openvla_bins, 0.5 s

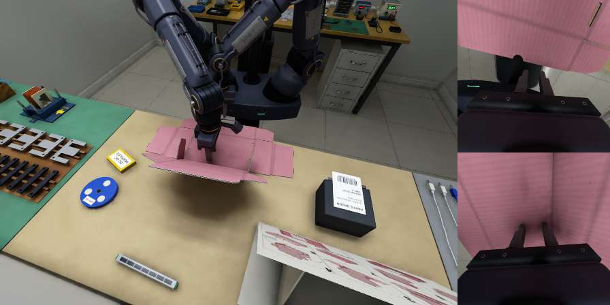R -60 2 702, -2 65 76, -21 74 -63, 35. L -33 -155 821, -2 64 77, -100 -5 2, 22. Base. Camera 554, 2 -64 -76

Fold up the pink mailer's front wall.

128 128 128 128 128 128 81 127 139 131 128 128 128 51 128 128 128
